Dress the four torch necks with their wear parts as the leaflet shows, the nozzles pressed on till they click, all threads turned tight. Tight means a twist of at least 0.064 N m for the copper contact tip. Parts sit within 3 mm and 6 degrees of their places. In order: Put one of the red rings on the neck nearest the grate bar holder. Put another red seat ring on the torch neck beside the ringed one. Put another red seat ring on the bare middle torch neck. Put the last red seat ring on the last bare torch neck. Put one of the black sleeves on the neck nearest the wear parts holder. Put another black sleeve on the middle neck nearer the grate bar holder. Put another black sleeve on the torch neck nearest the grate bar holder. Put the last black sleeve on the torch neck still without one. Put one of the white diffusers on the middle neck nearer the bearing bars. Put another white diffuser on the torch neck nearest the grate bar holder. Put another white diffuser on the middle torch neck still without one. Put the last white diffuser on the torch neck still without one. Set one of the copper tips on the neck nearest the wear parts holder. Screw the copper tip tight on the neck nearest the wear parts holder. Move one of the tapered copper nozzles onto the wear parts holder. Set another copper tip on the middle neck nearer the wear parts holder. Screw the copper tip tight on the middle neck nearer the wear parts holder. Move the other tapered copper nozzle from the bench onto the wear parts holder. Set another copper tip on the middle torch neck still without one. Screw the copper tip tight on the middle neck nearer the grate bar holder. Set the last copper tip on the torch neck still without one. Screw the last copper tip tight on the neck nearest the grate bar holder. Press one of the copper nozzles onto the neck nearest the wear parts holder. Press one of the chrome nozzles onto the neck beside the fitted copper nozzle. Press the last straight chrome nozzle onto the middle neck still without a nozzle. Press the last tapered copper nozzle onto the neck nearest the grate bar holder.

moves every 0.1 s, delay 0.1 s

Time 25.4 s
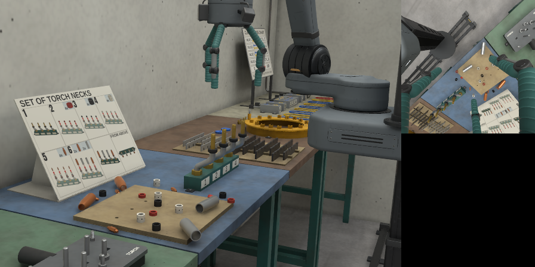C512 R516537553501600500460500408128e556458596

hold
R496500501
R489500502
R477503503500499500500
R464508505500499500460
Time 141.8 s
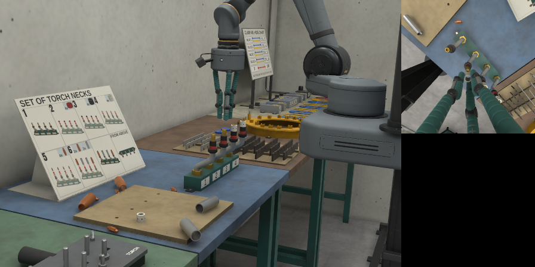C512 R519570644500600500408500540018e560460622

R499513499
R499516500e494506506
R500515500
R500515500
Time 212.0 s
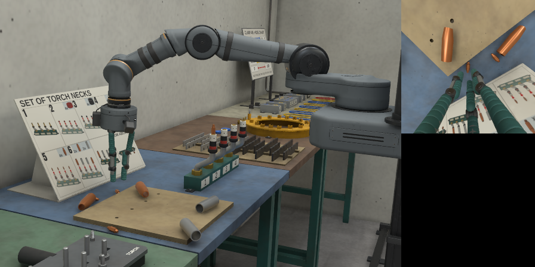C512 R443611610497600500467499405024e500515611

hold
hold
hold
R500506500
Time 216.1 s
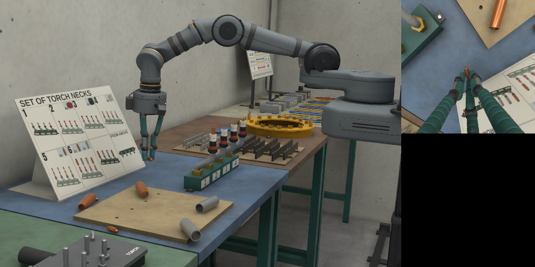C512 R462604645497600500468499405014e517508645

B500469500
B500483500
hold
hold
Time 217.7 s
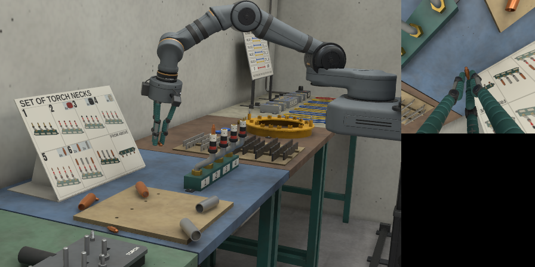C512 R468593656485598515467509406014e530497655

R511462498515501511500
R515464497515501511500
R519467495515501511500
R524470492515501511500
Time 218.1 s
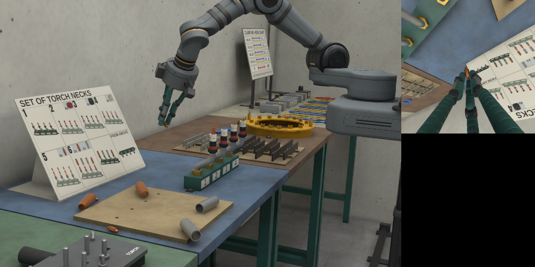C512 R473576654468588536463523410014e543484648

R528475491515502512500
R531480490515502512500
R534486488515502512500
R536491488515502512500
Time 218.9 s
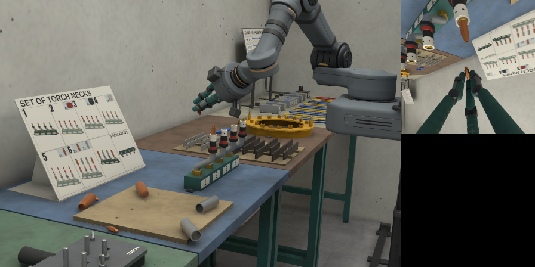C512 R502564644444548568449544426014e565483627

R537501487515501512500
R536502488515501512500
R531506493513501511500
R523511499511501509500
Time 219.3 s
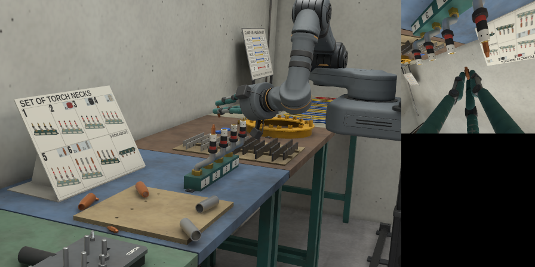C512 R517565638438521575440549437014e572494609

R511515507510502508500
R500515511508501507500
R494512510505500505500
R495507507503500503500
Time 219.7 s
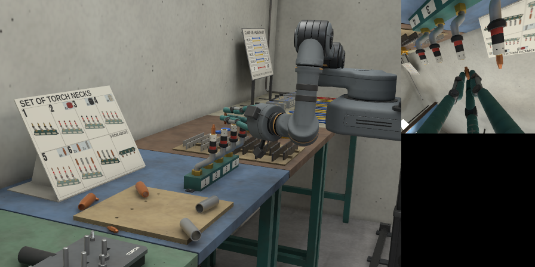C512 R521571641438503578433550445014e572510599

R498503504
hold
hold
hold
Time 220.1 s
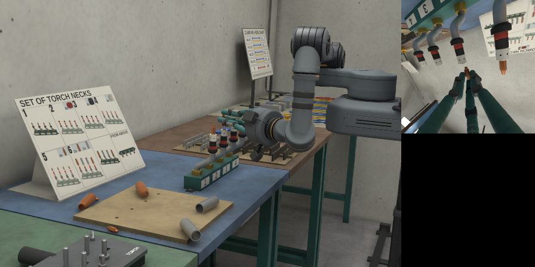C512 R520572643438500578432550446014e570514598

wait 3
R501502501502500500500
R502504502503500500500
R502505502503500500500
R501505501
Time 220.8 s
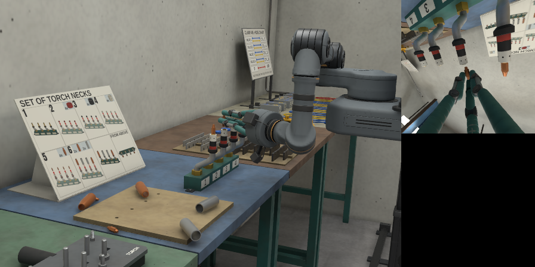C512 R520573643438499578432551447014e570516597

R500505501
R500505500500500499500
R500504500
R500504500
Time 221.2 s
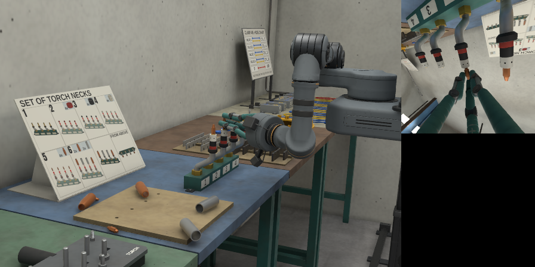C512 R521575644438498578433552448014e570519597

hold
hold
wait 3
R500502501499500499517
hold
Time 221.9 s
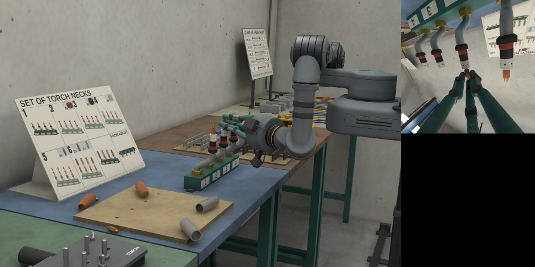C512 R521575643438497578433552448014e570519596

hold
R500501500500500500500
hold
hold
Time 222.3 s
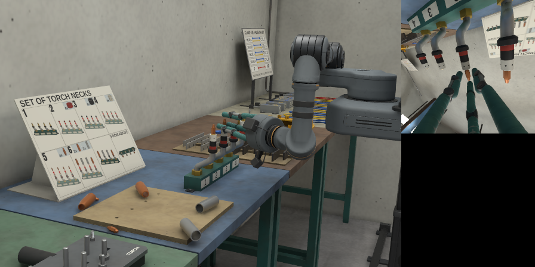C512 R521576644437498578433553448031e570519597

hold
hold
R503493497
R505487494500500499500
R504487494499500494500
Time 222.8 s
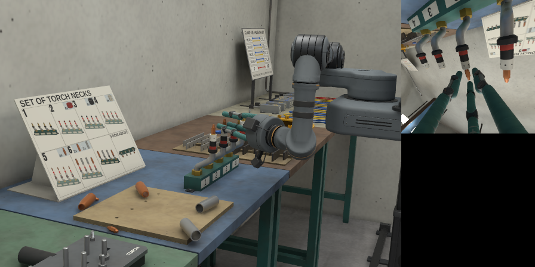C512 R521575643437498578433553448031e571518596

R501489498497500488500
R499492501496500484500
R498496502496499483500
R498498502495498483500
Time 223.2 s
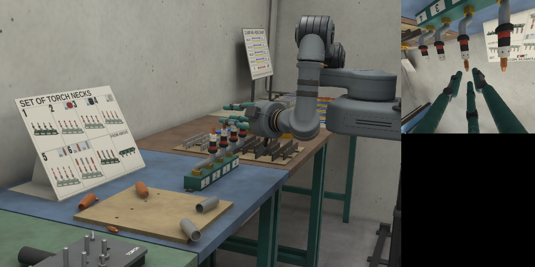C512 R522570642438511577442560445031e573505600

R498498502495498482500
R498498502495497482500
R498499502495497483500
R499499501495496483500
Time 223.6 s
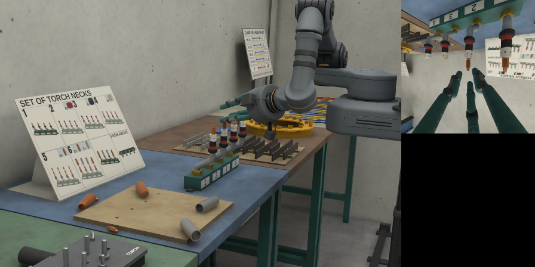C512 R521569643441534573462568438031e574490611

R498499501495495483500
R498499502495495483500
R499498502494494483500
R499498501494494483500
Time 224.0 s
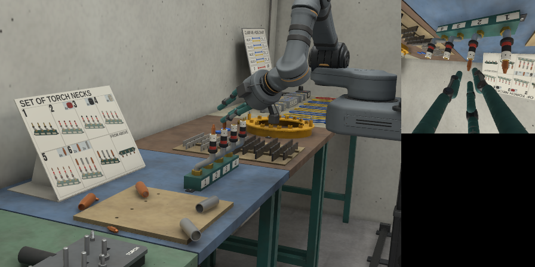C512 R520569643448554566485570430031e574478622

R499499501494493484500
R498499501493493485500
R498498501493493485500
R499498501493492485500
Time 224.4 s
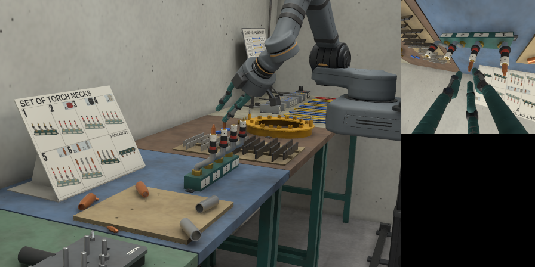C512 R520568643457572554509563423031e574470635

R499498501492491485500
R499498501492491485500
R499498501492490486500
R499499501492490487500
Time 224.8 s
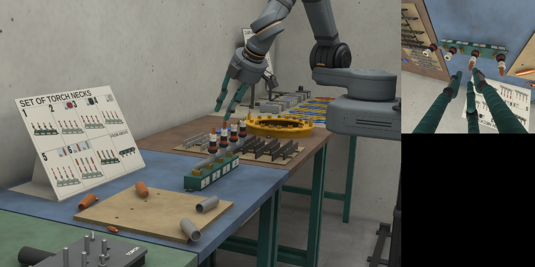C512 R519567644469587539532548419031e575464646

R499498501491490487500
R499498501491490487500
R500498501491490488500
R500498501490489488500
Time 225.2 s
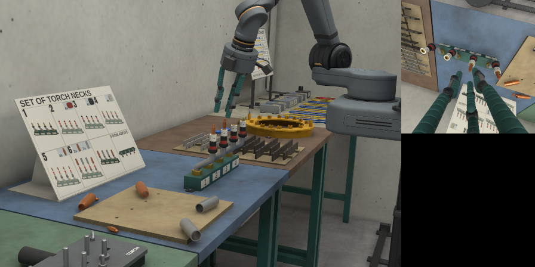C512 R519566644482596522552529420031e574462653

R499498501490489489500
R499498501492491492500
R499499500493493494500
R500499500495495495500
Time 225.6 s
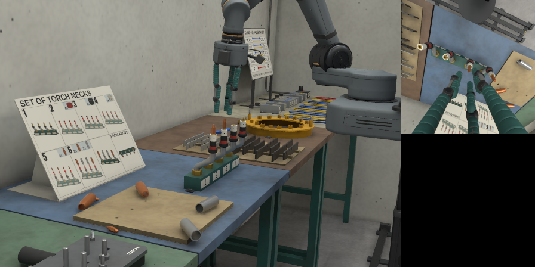C512 R519565644495600506567508426031e571463658

R500499500496497497500
R500500500498498499500
hold
hold
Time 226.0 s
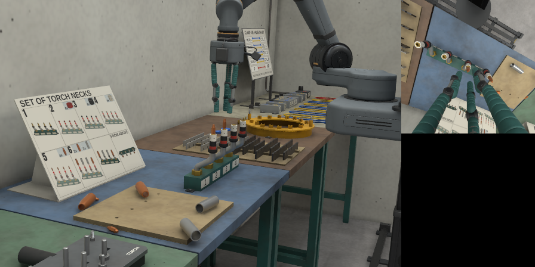C512 R518565644500600500571500429031e569464660

hold
hold
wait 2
R500500500500487500500
R500500500500473499500
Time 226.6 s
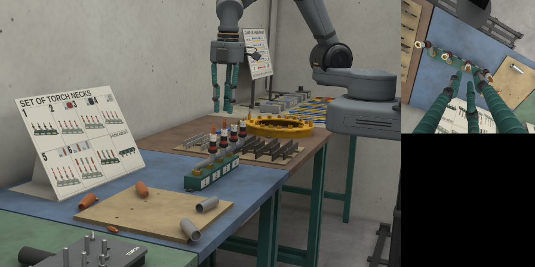C512 R519565644500600500571500430031e569463660

R500500500501468499500
R500500500501469500500
R500502500500479500500
R501505500500489500500
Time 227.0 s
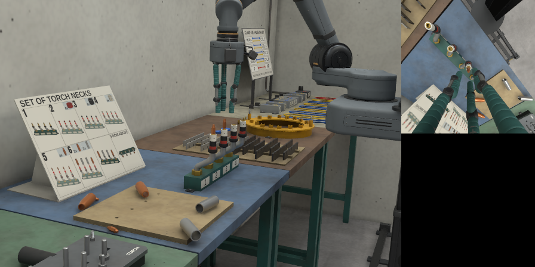C512 R519565644500600500594500467031e568464660

R501511500500490500500
R501515500500486500500
R501517500500484499500
R500517500500484499500
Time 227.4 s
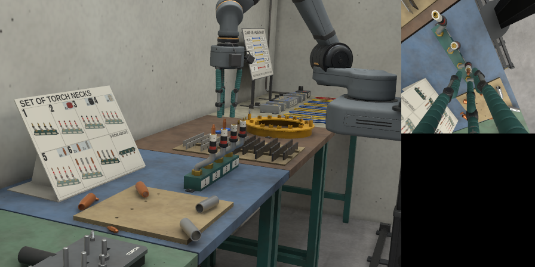C512 R519569644500600500599500486031e567465660

R500515500500486500500
R500511500500489500500
R500507500500493500500
R500504500499496500500
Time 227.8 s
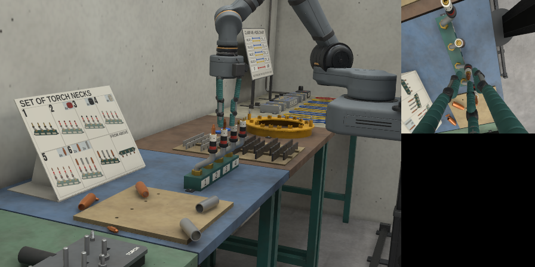C512 R519576644501600500600499507031e564467659

R500502500
R500501500500499500500
hold
R500500499500500500469
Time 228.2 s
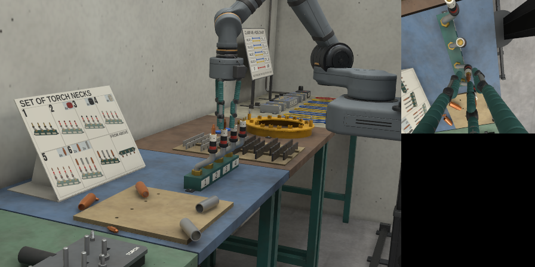C512 R519577644501600500599499511031e563468659

R500500500
hold
hold
hold
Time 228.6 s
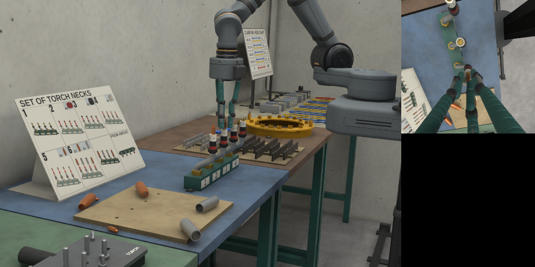C512 R519577644501600500599499511017e563468659

hold
hold
hold
hold
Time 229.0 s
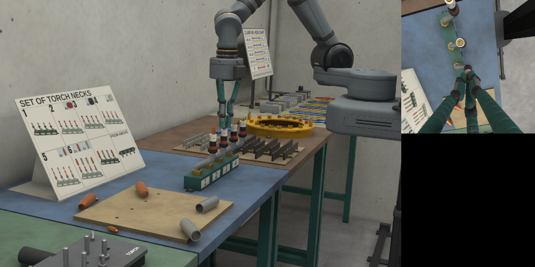C512 R519577644501600500599499511009e563468659

hold
R499500499500522500500
R499500499500545500500e501501501
R499500499501553500500
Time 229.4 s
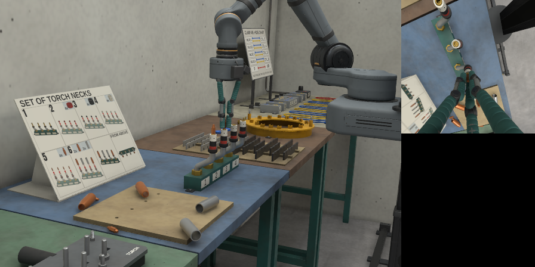C512 R519577644501600500599499488009e563468659

R499500499501553500500
R499500499500553501500
R499500499500553501500
R499500499500553500500
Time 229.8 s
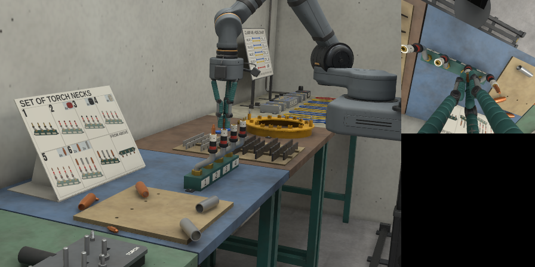C512 R519577644501600500560500420009e563468659

R499500499500553500500e502502502
R499500499500553501500
R500500499500552501500
R499500499500553500500
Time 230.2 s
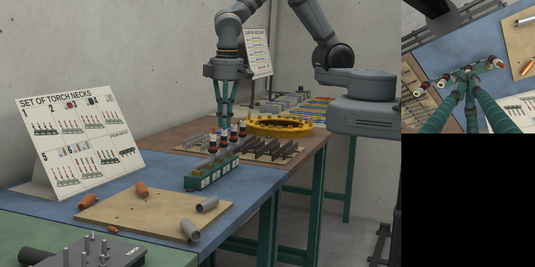C512 R519577644501600500484500401009e563468659

R499500499501553500500
R499500499501552500500
R499500499500552501500
R499500499500553501500
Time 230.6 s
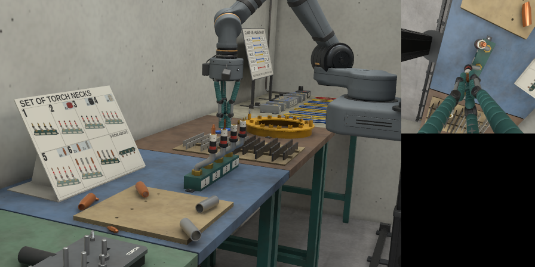C512 R519577644501600500418501442009e563468659

R499500499500553500500
R499500499500553500500
R499500499501553500500
R499500499501553500500e500502500
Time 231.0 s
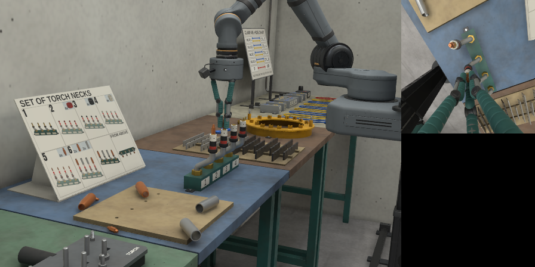C512 R519577644501600500402501519009e563468659

R499500499501553500500
R500500499500552501500
R499500499500549501500
R499500499500530500500
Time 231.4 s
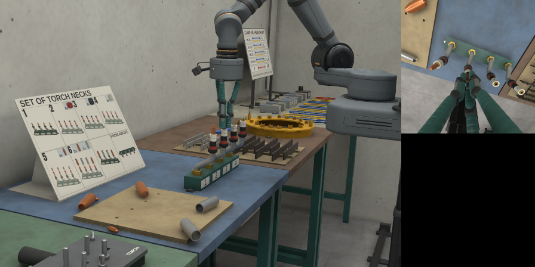C512 R519577644501600500445501583009e563468659

R499500499500511500500
hold
hold
R499500499500499500510
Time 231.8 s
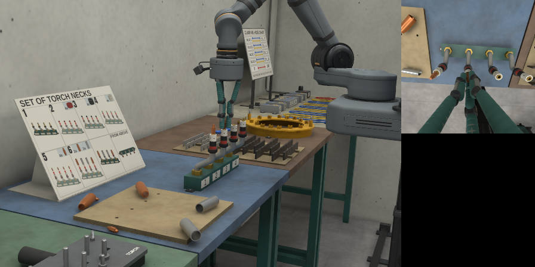C512 R519577644501600500461501592009e563468659

R499500499500499500508
R500500500
hold
R501500501500497500500
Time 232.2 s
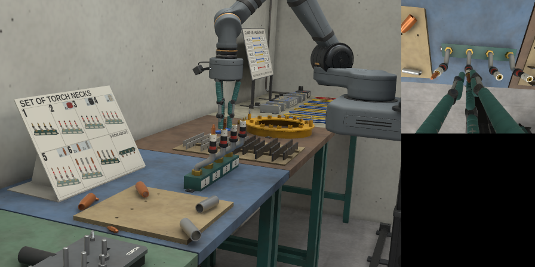C512 R519577644501600500461501592017e563468659

R500500500500478500500
R500500500500457500500
R500500500500449500500
R500500500500447500500
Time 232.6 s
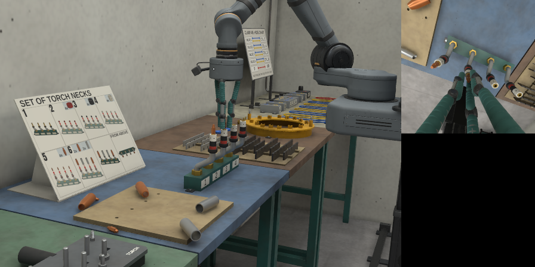C512 R519577644501600500426501567017e563468659

R500500500500447499500
R500500500500447499500
R500500500499447500500
R500500500499447500500
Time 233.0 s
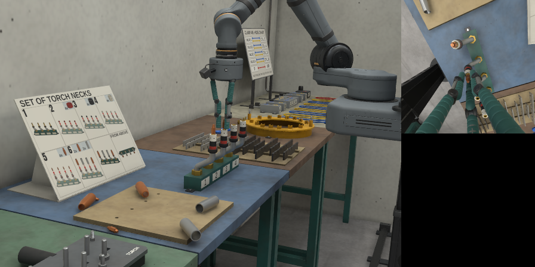C512 R519577644501600500400501493017e563468658

R501500501500447500500
R500500500500447500500e502504502
R500500500500447499500
R500500500499447499500
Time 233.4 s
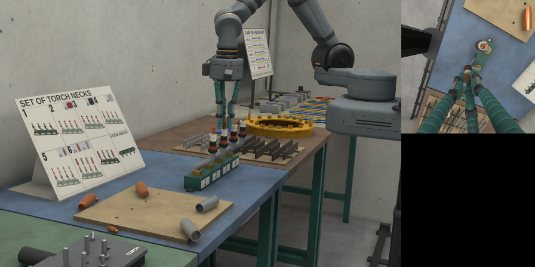C512 R519577644501600500436501423017e564468659

R500500500499447500500
R500500500500447500500
R500500500500448500500
R500500500499448499500
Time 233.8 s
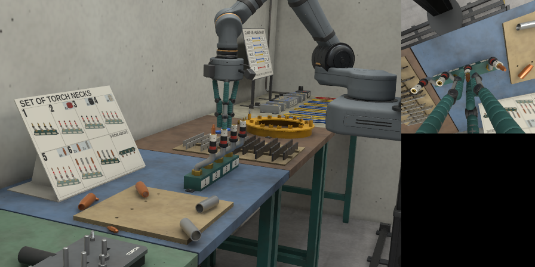C512 R519577644501600500511500401017e564468659

R500500500500447499500
R499500500500446500500
R500500500500447500500
R500500500500447500500
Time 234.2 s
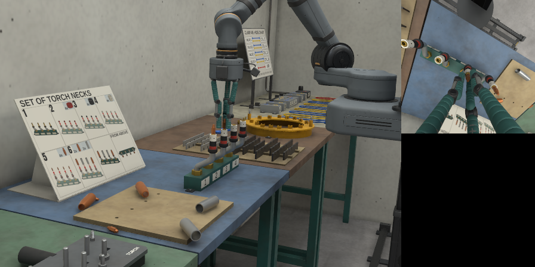C512 R519577644501600500580499439017e563468659

R500500500500447500500
R500500500500447499500
R500500500500447499500
R500500500500448499500
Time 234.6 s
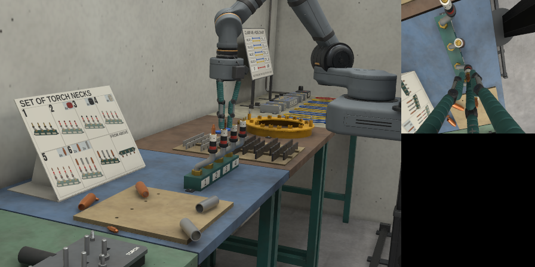C512 R519577644501600500599499515017e563468659

R500500500499447500500
R500500500499451500500
R500500500500470500500
R500500500500489500500
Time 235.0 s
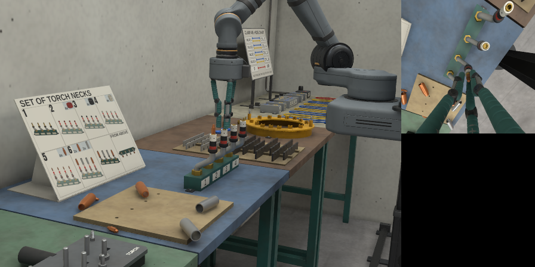C512 R519577644501600499563500577017e563468659

hold
hold
R500500500500500500483
hold
hold
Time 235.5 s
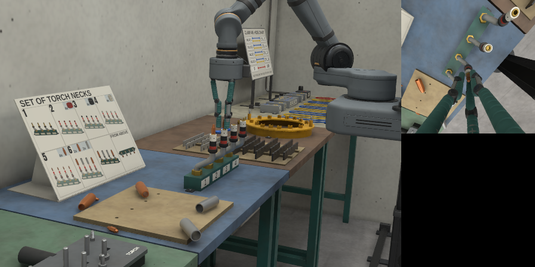C512 R519577644501600499560500580017e563468659

hold
hold
hold
R500500499500504500500
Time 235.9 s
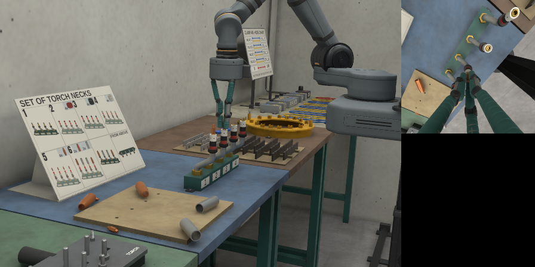C512 R519577644501600500560500580009e563468659

R500500499501523500500
R500500499501542500500e501502500
R499500499500551500500
R499500499500553500500
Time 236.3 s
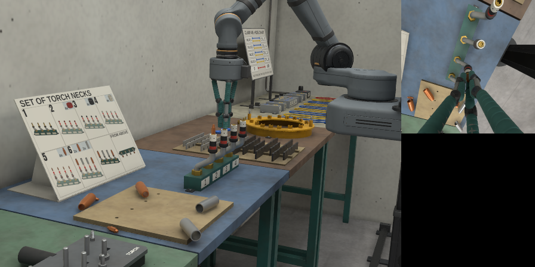C512 R519577644501600500582499557009e563468659

R499500499500553500500
R499500499500553501500
R499500499500553501500
R499500499500553500500
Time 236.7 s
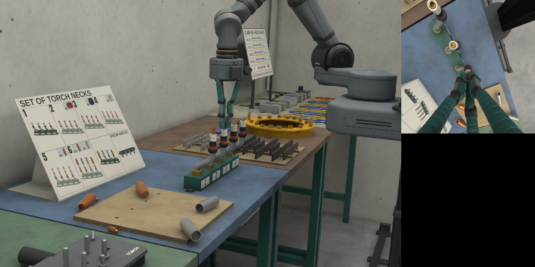C512 R519577644501600500598499480009e563468659

R499500499500553500500
R499500499500553500500
R499500499500553500500e500502501
R499500499501553500500
